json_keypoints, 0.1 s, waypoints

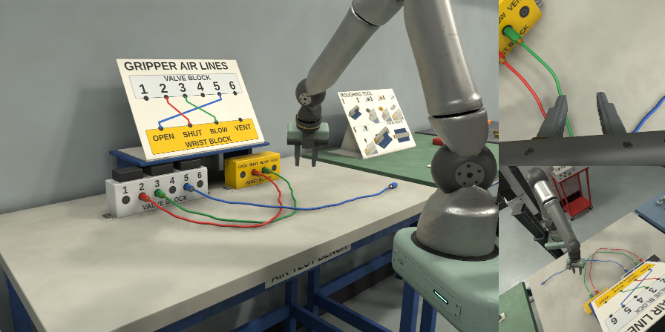R 234 -409 988, -10 -41 -91, -97 24 0, 36. Base. Camera 594 714 1262, -17 -96 -24, -99 17 0
{"arm": {"points": [246.0, -359.5, 1096.7, 261.3, -415.5, 988.0, 206.9, -401.8, 987.8]}, "base": [0.0, 0.0, 0.000]}

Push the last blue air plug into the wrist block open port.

{"arm": {"points": [154.9, -373.9, 1090.5, 155.7, -431.9, 981.7, 106.4, -405.3, 981.6]}, "base": [0.7, 0.1, -0.001]}
